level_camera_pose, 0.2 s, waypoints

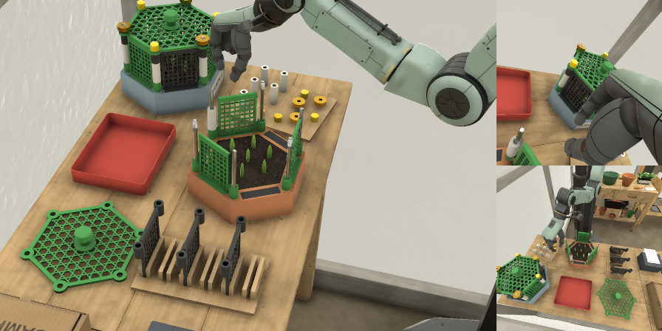R -19 855 1256, -11 99 -4, -65 -4 76, 13, tips 20 34 149, 20 78 150, 9 54 80, -14 49 74. Camera 1038, 2 67 75, 100 -3 0
R495714564489599496435496576013t500500500i500500500m500500500r500500500

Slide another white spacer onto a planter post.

R500720577489599497440495580013m499500505r500499505
